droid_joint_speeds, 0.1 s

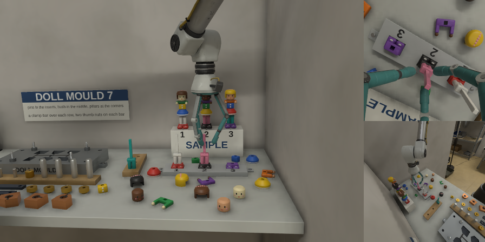R joints 41 93 -80 109 78 -52 -52, 326 -591 99, 0 1 -100, 31 95 0, 33, tips 0 -23 200, 20 11 199, -20 12 199. Torso joints 531. Base. Camera -541 -339 344, 96 -20 -20, -21 -98 -3

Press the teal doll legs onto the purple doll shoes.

[0.13, 0.03, 0.18, 0.58, -0.21, -0.40, 0.45, 0.81, 0.000, 0.000, 0.000, 0.000, 0.000, 0.000, 0.000, 0.000, 0.000, -0.002, 0.000, 0.000, 0.00]
